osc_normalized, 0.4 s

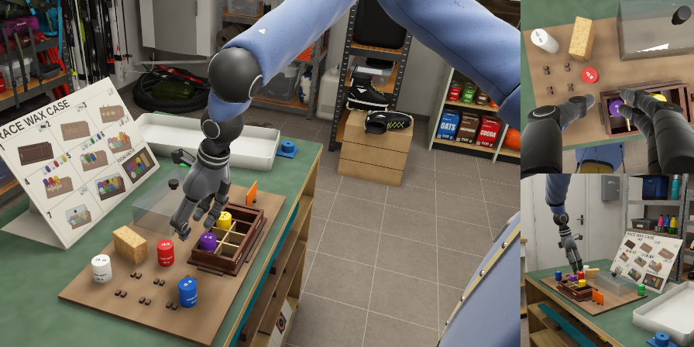R 691 63 112, 25 4 -97, 13 -99 0, 41, tips 0 -33 176, 15 31 178, -15 31 178. Camera 146 590 687, 51 -70 -51, -79 -61 6

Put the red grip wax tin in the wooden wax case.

[0.219, 0.255, -0.074, 0.005, -0.013, -0.220, 0.46, 0.000, 0.000, 0.000, 0.000, 0.000, 0.000, 0.000, 0.000, 0.000]
